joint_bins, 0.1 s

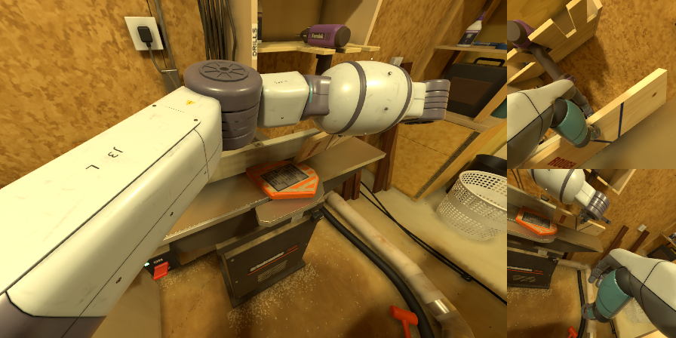R joints 135 124 -69 141 97 -77 19, 367 -502 1035, 0 -1 -100, 100 0 0, 50, tips 21 23 154, 30 93 155, 6 94 154. L joints 132 -16 -96 66 41 -102 103, 832 -315 969, 36 18 -91, -82 -40 -41, 12, tips 25 -40 153, 28 -73 155, 7 -71 154. Torso joints 300. Base. Head 0 40. Camera 258 0 1259, 77 0 -64, 0 -100 0

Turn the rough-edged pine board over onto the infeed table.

128 128 128 128 128 128 128 108 128 128 128 128 128 128 128 128 128 128 128 128 128 128 128 128 0 128 128 128 128 128 128 128 128 128 128 128 128 128 128 128
